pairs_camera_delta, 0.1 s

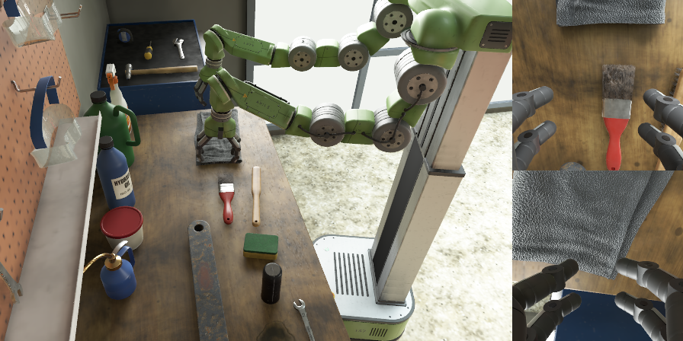R -183 -276 1626, -18 75 64, -87 18 -46, 34, tips 18 -25 147, 18 25 146, -18 25 146, -18 -25 147. L -121 -50 1312, -13 72 68, 99 4 14, 83, tips 19 50 147, 18 -49 147, -18 -49 147, -18 49 147. Camera 952, 3 -75 -66

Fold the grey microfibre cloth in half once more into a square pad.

R: position x=+3 y=-2 z=+2 rotation rx=+0.8 ry=-6.1 rz=-6.7 index index_x=+0 index_y=+0 index_z=+0 middle middle_x=+0 middle_y=+0 middle_z=+0 ring ring_x=+0 ring_y=-1 ring_z=+0 | L: position x=+17 y=+20 z=-45 rotation rx=-0.5 ry=+0.7 rz=-0.8 grip=+2 thumb thumb_x=+0 thumb_y=+1 thumb_z=+0 index index_x=+0 index_y=-1 index_z=+0 middle middle_x=+0 middle_y=-1 middle_z=+0 ring ring_x=+0 ring_y=+1 ring_z=+0
